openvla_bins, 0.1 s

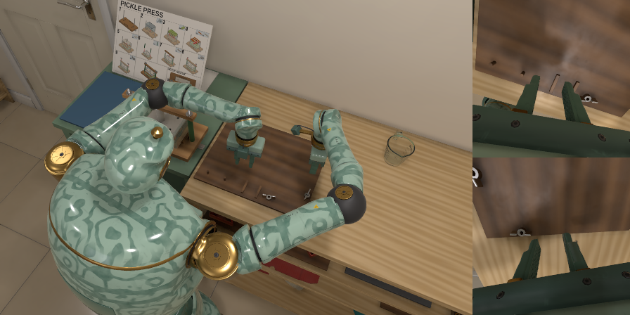R 256 26 1254, -2 60 80, 25 -77 58, 35. L 27 14 1255, -3 59 81, 96 24 -14, 35. Base. Camera 1123, 2 -59 -81

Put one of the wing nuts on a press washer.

128 128 128 128 128 128 82 128 128 128 128 128 128 82 127 114 121
